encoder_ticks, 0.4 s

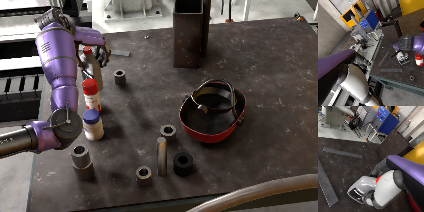R joints 73 17 -55 83 31 -94 56, 951 -148 167, 0 0 -100, 98 -18 0, 51, tips 27 40 218, 37 117 220, 7 118 220, -22 113 213, -48 114 191. L joints 126 30 -77 106 88 -101 75, 657 121 563, 0 0 -100, -100 0 0, 168, tips 26 19 216, 37 -182 218, 7 -183 219, -22 -184 213, -49 -181 180. Torso joints 404. Camera 5 -1315 1292, 56 45 -69, 61 -79 -2
2882,2245,1420,2988,2404,981,2683,51,27,40,218,37,117,220,7,118,220,-22,113,213,-48,114,191,3484,2391,1172,3253,3047,897,2900,168,26,19,216,37,-182,218,7,-183,219,-22,-184,213,-49,-181,180,404

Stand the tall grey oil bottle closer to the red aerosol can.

2868,2246,1417,2988,2394,992,2686,37,28,64,212,37,103,216,7,109,216,-22,111,212,-48,114,191,3484,2392,1172,3254,3047,897,2901,168,26,18,216,37,-182,218,7,-183,219,-22,-184,213,-49,-181,180,404
